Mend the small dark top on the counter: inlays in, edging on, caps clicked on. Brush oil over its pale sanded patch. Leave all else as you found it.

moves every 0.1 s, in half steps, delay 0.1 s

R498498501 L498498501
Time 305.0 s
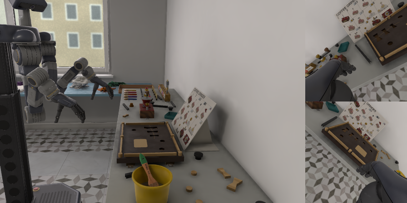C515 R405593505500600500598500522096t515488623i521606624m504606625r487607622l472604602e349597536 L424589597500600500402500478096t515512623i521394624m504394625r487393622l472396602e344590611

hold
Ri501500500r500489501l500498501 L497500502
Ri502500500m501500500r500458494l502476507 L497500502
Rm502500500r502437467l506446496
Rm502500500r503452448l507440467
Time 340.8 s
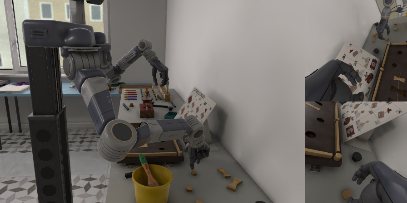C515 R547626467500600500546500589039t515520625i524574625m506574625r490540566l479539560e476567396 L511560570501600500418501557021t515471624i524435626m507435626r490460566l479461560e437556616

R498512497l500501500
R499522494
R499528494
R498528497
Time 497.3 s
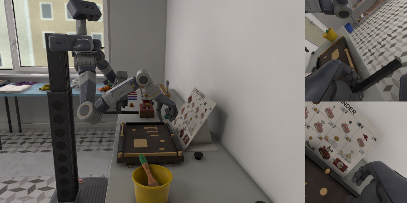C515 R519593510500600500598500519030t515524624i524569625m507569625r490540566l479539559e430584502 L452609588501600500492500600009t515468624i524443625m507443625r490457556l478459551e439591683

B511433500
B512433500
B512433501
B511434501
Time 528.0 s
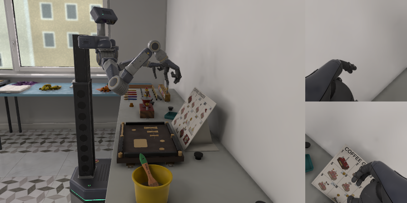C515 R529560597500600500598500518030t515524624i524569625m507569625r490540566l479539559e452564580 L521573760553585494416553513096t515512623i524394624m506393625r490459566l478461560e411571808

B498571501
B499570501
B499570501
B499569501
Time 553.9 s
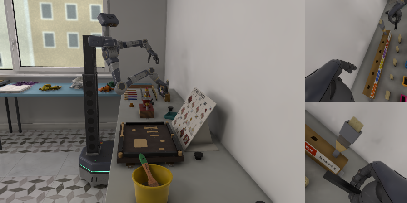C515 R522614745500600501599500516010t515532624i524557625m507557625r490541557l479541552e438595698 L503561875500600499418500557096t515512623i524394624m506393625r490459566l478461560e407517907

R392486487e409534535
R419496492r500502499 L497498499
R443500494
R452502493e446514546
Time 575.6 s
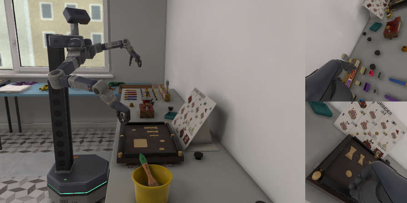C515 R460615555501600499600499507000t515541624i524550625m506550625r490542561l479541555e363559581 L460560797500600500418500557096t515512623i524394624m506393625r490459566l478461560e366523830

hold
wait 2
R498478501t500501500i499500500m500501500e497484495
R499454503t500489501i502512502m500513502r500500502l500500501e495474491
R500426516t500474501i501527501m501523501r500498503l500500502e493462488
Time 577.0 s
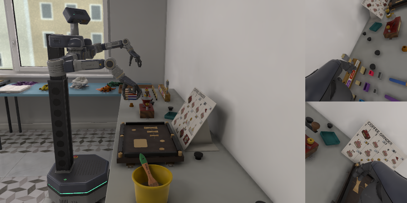C515 R470584597502600498600498509061t515509624i524585625m507585625r490540566l478540559e368539576 L460560797500600500418500557096t515512623i524394624m506393625r490459566l478461560e366523830

R526468626e572468500
R526468626501498502500
R524468627501498502500
R526470626502496499500e598474521
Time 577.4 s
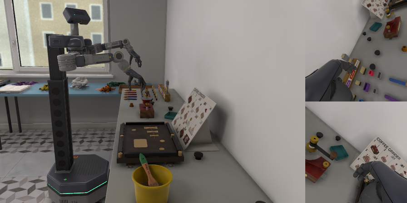C515 R476578621501600498599499511061t515509624i524585625m507585625r490540566l478539559e381534576 L460560797500600500418500557096t515512623i524394624m506393625r490459566l478461560e366524830

R526476626502494499500e605474533
R527480628503492501500e610478544
R525484629503490501500e606480554
R525490629500488500500e602482563
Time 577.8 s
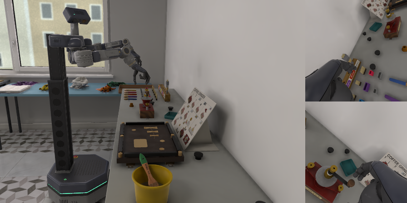C515 R483573649501600499599499516061t515509624i524585625m507585625r490540566l478539559e403528583 L460560797500600500418500557096t515512623i524394624m506393625r490459566l478461560e365523830

R527494628500486500500e599490574
R527498628500484500500e592494581
R525500629502484499500e583502586
R525500629502484499500e576500597
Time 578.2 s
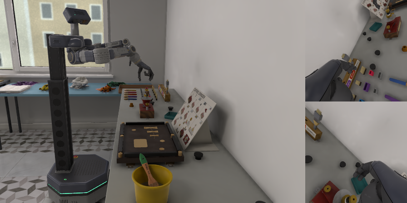C515 R489572678501600499596499526061t515509624i524585625m507585625r490540566l478539559e425525599 L460560797500600500418500557096t515512623i524394624m506393625r490459566l478461560e365523830

R527500628502484499500e566504600
R527498628502484499500e557504608
R527502628500484500500e548506613
R526518624500484500500e537518610
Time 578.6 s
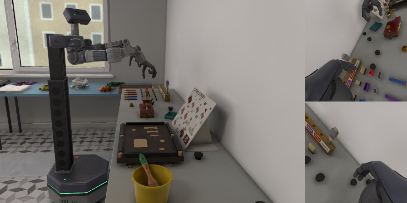C515 R496572707501600499593500538061t515509624i524585625m507585625r490540566l478539559e440525621 L460561797500600500418500557096t515512623i524394624m506393625r490459566l478461560e365524830

R523542614502484499500e526528603
R516578586502488499500e515544581
R512606556502494499500e505556555
R508624525e499566533
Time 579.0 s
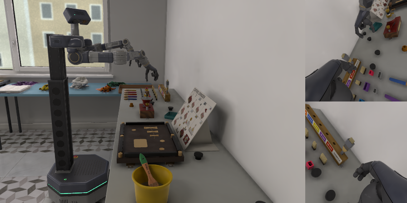C515 R501585729500600499588500547061t515509624i524585625m507585625r490540566l478539559e446530643 L460561798500600499418501557096t515512623i524394624m506393625r490459566l478461560e365524830

R502630503502498499500e495570519
R500628496e490566511
R498612497e490560518
R496582498e490544515
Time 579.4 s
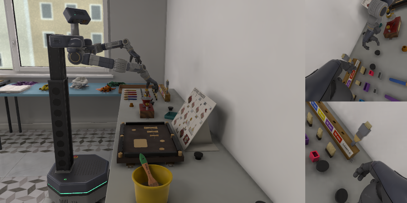C515 R502612732500600500588500548061t515509624i524585625m507585625r490540566l478539559e445544649 L460560797500600500418500557096t515512623i524394624m506393625r490459566l478461560e365523830

R498552497e493528511
R498524497
R498506497
hold
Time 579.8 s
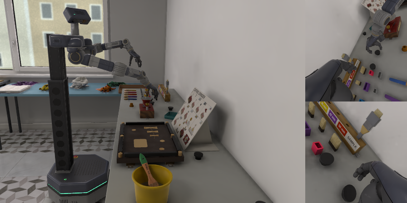C515 R502623732500600500588500548061t515509624i524585625m507585625r490540566l478539559e443551651 L460561797500600500418500557096t515512623i524394624m506393625r490459566l478461560e365523830

hold
hold
hold
R498496497
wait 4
R502510496
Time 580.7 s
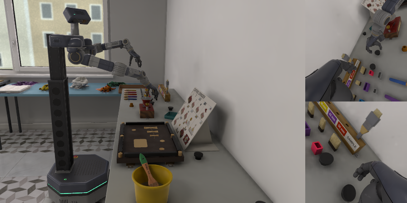C515 R502622731500600500588500548061t515509624i524585625m507585625r490540566l478539559e443551651 L460561797500600500418500557096t515512623i524394624m506393625r490459566l478461560e365523830

R508522493500502500500
R506526494
R502526496t500504500i499495500m500496500
R498526497t500505500m500495500
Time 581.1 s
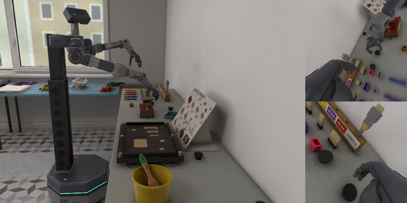C515 R503627731500600500588500547060t515509624i524585625m507584625r490540566l478539559e442554652 L460561797500600500418500557096t515512623i524394624m506393625r490459566l478461560e365523830

R496522498t500505500i500495500m500495500
Rt500504500i500495500m500495500
R499502498t500504500i500495500m500495500
Rt500504500i500495500m500495500
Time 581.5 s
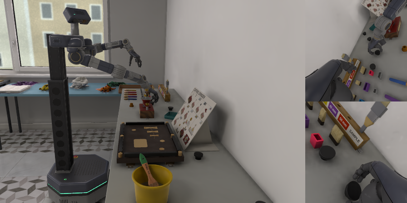C515 R503631731500600500588500547048t515515624i524577625m507578625r490540566l478539559e442556653 L460561797500600500418500557096t515512623i524394624m506393625r490459566l478461560e365523830

Rt500504500i500495500m500495500
Rt500504500i500495500m500495500
Rt500499500i500496500m500499500
Rt500505499i500499500m500498499
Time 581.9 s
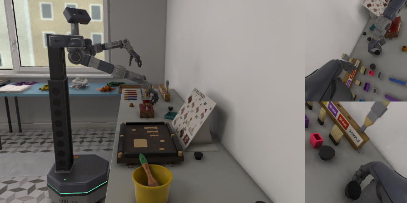C515 R503631731500600500588500547040t515518625i524572625m507573626r490540566l478539559e442556653 L460561797500600500418500557096t515512623i524394624m506393625r490459566l478461560e365523830

Rt501517497i499494499m499493498r500501498l501501498
Rt502527493i499489497m499488496r500500497
Rt502528492i499487496m499486495l501501497
Rt502528492i498485496m500485495r500500497
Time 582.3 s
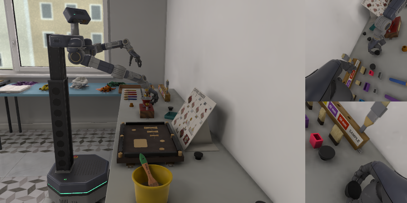C515 R503631731500600500588500547037t515520624i524572625m506572625r490540564l479540558e442556653 L460561797500600500418500557096t515512623i524394624m506393625r490459566l478461560e365523830

R496498498r500500497l500500498
Rr500500497l500500498
Rr500500497l500500498
hold
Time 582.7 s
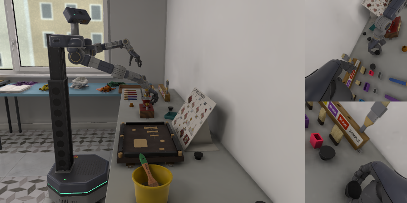C515 R503631731500600500588500547036t515520624i523571625m506572625r491540560l479540555e442556653 L460561797500600500418500557096t515512623i524394624m506393625r490459566l478461560e365523830

R499494498r499501498l500501498
R499474498
R499448498e509470488
R498414497r500501499l500501498e515456486
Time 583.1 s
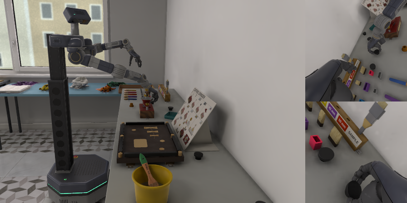C515 R503627731500600500588500547036t515520624i523571625m506572625r490541558l478541553e442555652 L460561797500600499418500557096t515512623i524394624m506393625r490459566l478461560e365523830

R496388498e514444480
R498370497e513436483
R498364497r500501499e510434485
R499362498e507432491
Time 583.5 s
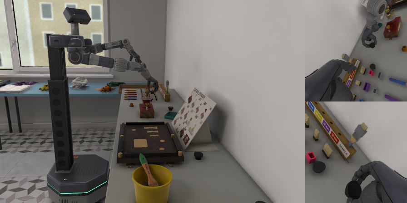C515 R504599730501600500588499547036t515520624i523571625m506572625r490542557l478542551e446539647 L460561797500600500418500557096t515512623i524394624m506393625r490459566l478461560e365524830

R498362497e503436498
R499362487e500434496
R498370469500502500500e496438481
R498392434501506502500e491454454
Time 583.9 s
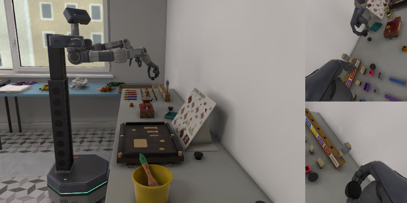C515 R504573729501600500588500547036t515520624i523571625m506572625r490542556l478542551e446528646 L460561797500600499418500557096t515512623i524394624m506393625r490459566l478461560e365523830

R500416402501508502500e485466427
R500454377500510500500e478478411
R499482364500510500500e469492400
R499494361500512500500
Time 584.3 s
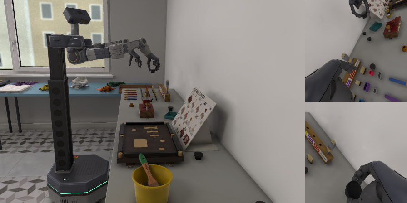C515 R503558703500600500592500540036t515520624i523571625m506572625r490542556l478542551e440519624 L460561797500600499418500557096t515512623i524394624m506393625r490459566l478461560e365524830

R500498363500512500500
R499500364498512501500e452510415
R499500361498512501500e446506420
R499498361500512500500e443510427
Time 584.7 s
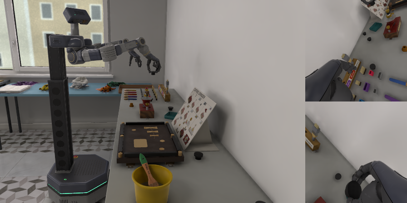C515 R504558673500600500595500531036t515520624i523571625m506572625r490542556l478542551e429521604 L460560797500600499418500557096t515512623i524394624m506393625r490459566l478461560e365524830

R498500362500512500500e444516436
R496502363500512500500e444514445
R492508363500512500500e443516450
R485514365500512500500e437524451
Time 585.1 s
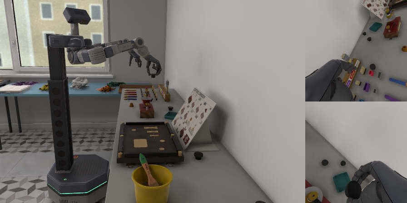C515 R503558646500600500597500523036t515520624i523571625m506572625r490542556l478542551e419524593 L460561797500600500418500557096t515512623i524394624m506393625r490459566l478461560e365524830

R477520367498512501500e435522457
R468528370498510501500e433528461
R462534372500510500500e431534466
R457538376500510500500e427536471
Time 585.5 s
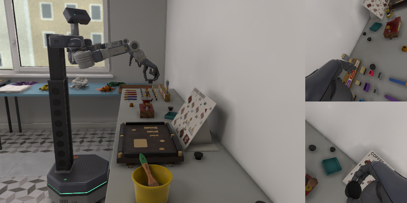C515 R496565614500600500599500514036t515520624i523571625m506572625r490542556l478542551e400532581 L460560797500600500418500557096t515512623i524394624m506393625r490459566l478461560e365523830

R452542380498510501500e429536477
R452542380498510501500e437532484
R452542380500512500500e440532489
R452544380500510500500e445528493
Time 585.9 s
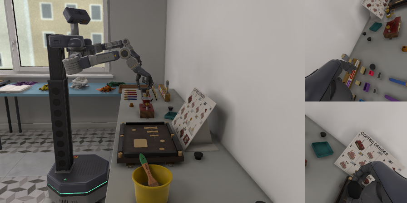C515 R486574587500600500600500506036t515520624i523571625m506572625r490542556l478542551e384539577 L460560797500600500418500557096t515512623i524394624m506393625r490459566l478461560e365523830

R452544380500510500500e454526497
R452542380498510501500e463526501
R453542381498510501500e472524503
R453544381500510500500e483522503
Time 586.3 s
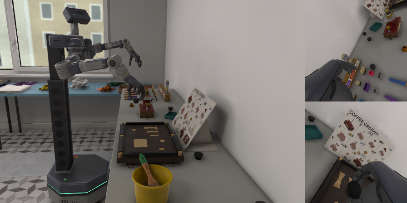C515 R476583564499600500600501500036t515520624i523571625m506572625r490542556l478542551e377544577 L460560797500600500418500557096t515512623i524394624m506393625r490459566l478461560e365523830

R453546381500510500500e493520504
R455556387497510499500e503522505
R459570399497510499500e511524507
R470586425e522530510
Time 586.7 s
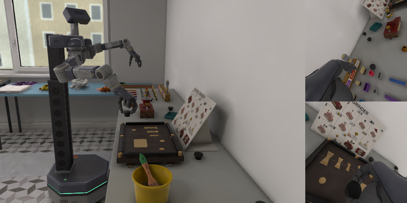C515 R466595538500600500600501492036t515520624i523571625m506572625r490542556l478542551e375549578 L460560797500600500418500557096t515512623i524394624m506393625r490459566l478461560e365523830

R481592456500504500500e526534513
R492576482
R495550496
R498522501
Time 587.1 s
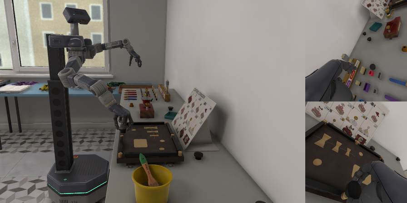C515 R463613530500600501599501490036t515520624i523571625m506572625r490542556l478542551e380555580 L460560797500600500418500557096t515512623i524394624m506393625r490459566l478461560e366523830

hold
hold
hold
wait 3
R498496504
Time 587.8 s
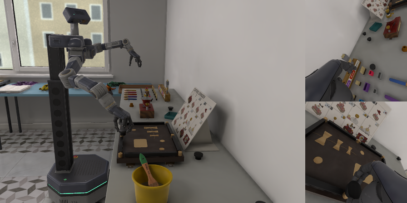C515 R463615530500600500599501490036t515520624i523571625m506572625r490542556l478542551e380557581 L460560797500600500418500557096t515512623i524394624m506393625r490459566l478461560e365523830

hold
hold
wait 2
R499500503
R498502504499500498500
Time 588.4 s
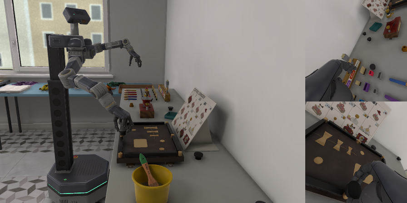C515 R463614530500600500599500490036t515520624i523571625m506572625r490542556l478542551e380557581 L460560797500600500418500557096t515512623i524394624m506393625r490459566l478461560e365523830

R498502504
R498504501
R498508501
R498510501
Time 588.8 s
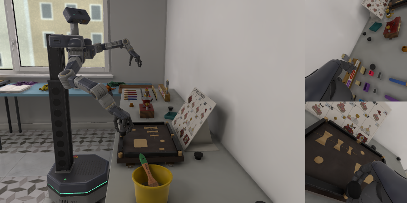C515 R463616530500600500599500490036t515520624i523571625m506572625r490542556l478542551e379558581 L460560797500600500418500557096t515512623i524394624m506393625r490459566l478461560e365523830

R498508501
R498512501
hold
R497512502
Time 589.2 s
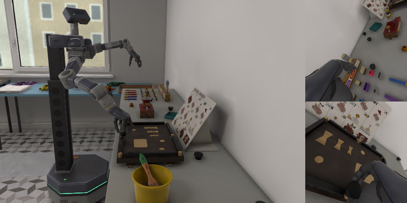C515 R463616530501600500599499490036t515520624i523571625m506572625r490542556l478542551e380558581 L460560797500600500418501557096t515512623i524394624m506393625r490459566l478461560e366523830

hold
hold
R498508501
R501504502
R499504503
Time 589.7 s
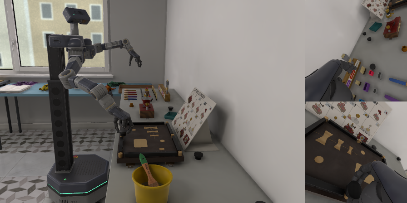C515 R463616530500600500599500490036t515520624i523571625m506572625r490542556l478542551e380558581 L460561797500600500418500557096t515512623i524394624m506393625r490459566l478461560e366524830

R498504504
R495504503
hold
R494504501
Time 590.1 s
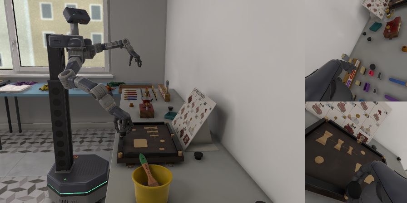C515 R463616530500600500599500490036t515520624i523571625m506572625r490542556l478542551e380558581 L460560797500600500418500557096t515512623i524394624m506393625r490459566l478461560e366523830

R495504499
hold
R496504498
R499506498
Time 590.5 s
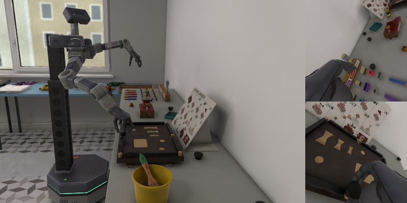C515 R463616530500600500599500490036t515520624i523571625m506571625r490542556l478542551e380558581 L460560797500600500418500557096t515512623i524394624m506393625r490459566l478461560e365523830

hold
R500504500
R501506502
R498508501
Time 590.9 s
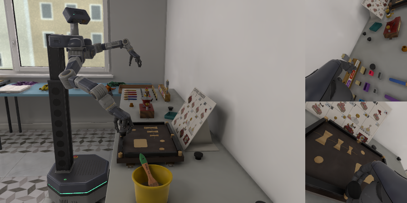C515 R463616530500600500599500490036t515520624i523571625m506571625r490542556l478542551e380558581 L460560797500600500418500557096t515512623i524394624m506393625r490459566l478461560e366523830

R497512502
hold
hold
R496512500
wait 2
R497504502
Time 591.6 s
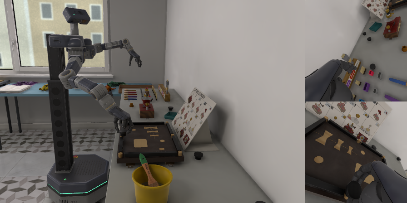C515 R463616530500600500599499490036t515520624i523571625m506571625r490542556l478542551e380558581 L460560797500600500418500557096t515512623i524394624m506393625r490459566l478461560e366523830

R497494502
R496490500
R497488499
R498490501
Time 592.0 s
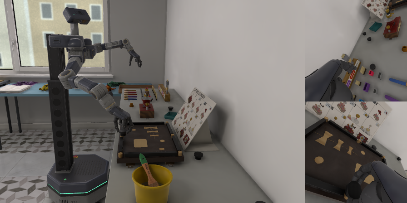C515 R463615530500600500599500490036t515520624i523571625m506571625r490542556l478542551e379558581 L460560797500600500418500557096t515512623i524394624m506393625r490459566l478461560e366523830

hold
hold
hold
hold
hold
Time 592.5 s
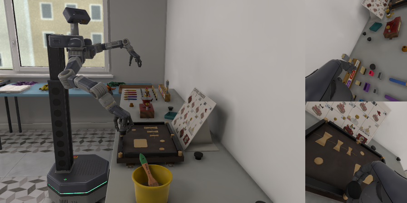C515 R463614530500600500599500490036t515520624i523571625m506571625r490542556l478542551e379558581 L460560797500600500418500557096t515512623i524394624m506393625r490459566l478461560e365523830

hold
R496498500
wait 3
R499500503
R498502501
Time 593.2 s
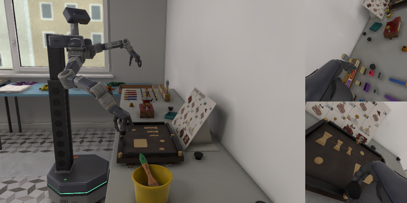C515 R463614530500600500599500490036t515520624i523571625m506571625r490542556l478542551e379558581 L460560797500600500418500557096t515512623i524394624m506393625r490459566l478461560e365523830

R498504501
R498506501
R498508501
R498508501
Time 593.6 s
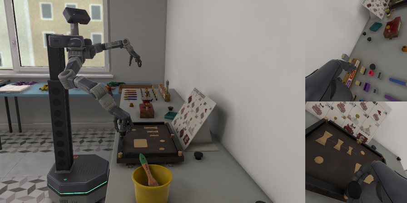C515 R463616530500600500599500490036t515520624i523571625m506571625r490542556l478542551e380559581 L460560797500600500418500557096t515512623i524394624m506393625r490459566l478461560e365523830

R497510502
R497512502
R498514501
hold
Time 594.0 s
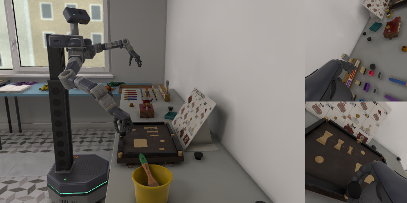C515 R463616530501600500599499490036t515520624i523571625m506571625r490542556l478542551e380559582 L460560797500600500418501557096t515512623i524394624m506393625r490459566l478461560e366523830

hold
R500508500
R501506502
R500506504e496496498
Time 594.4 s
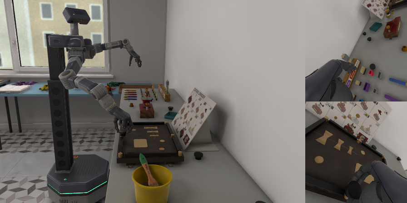C515 R463616530500600500599500490036t514520624i523570625m506571625r490542556l478542551e381559582 L460561797500600500418500557096t515512623i524394624m506393625r490459566l478461560e366524830

R497506506t504529492m500487496r500501499
R493506504
R492506502
R491506501
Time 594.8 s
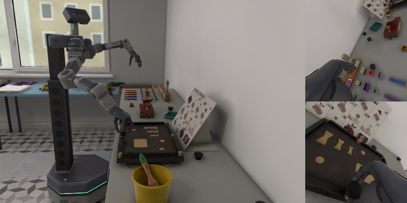C515 R463616531500600500599500490036t514520624i523571625m506571625r490543556l478542551e379558581 L460560797500600500418500557096t515512623i524394624m506393625r490459566l478461560e366523830

R491506496
R494506494
R497506495
R501506497
